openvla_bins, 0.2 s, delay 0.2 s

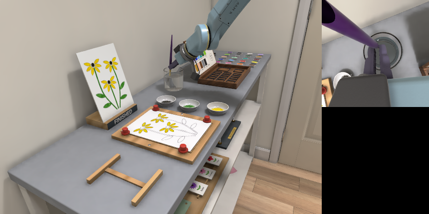R 45 -162 917, -55 37 75, 65 -37 66, 7. Camera 355, -5 -90 -44

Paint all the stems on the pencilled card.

137 123 138 128 128 128 0
